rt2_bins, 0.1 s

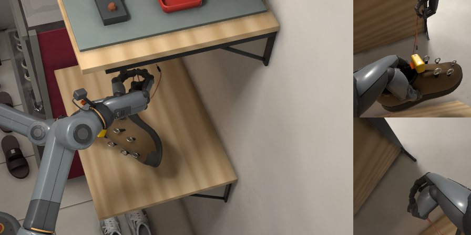R 623 -136 484, 49 87 -2, 87 -49 -1, 0, tips 18 37 107, 24 49 109, 6 45 63, -14 43 56. L 588 -39 151, 88 -35 -32, -41 -19 -90, 58, tips 17 -9 124, 27 -82 125, 6 -86 125, -16 -88 121. Camera 324 -1005 1558, 25 53 -81, 93 -36 5

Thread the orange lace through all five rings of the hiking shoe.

0 127 123 127 129 128 128 255 128 128 128 128 128 128 128 128 128 128 128 128 130 128 132 128 123 129 142 128 128 128 128 128 128 128 128 128 128 128 128
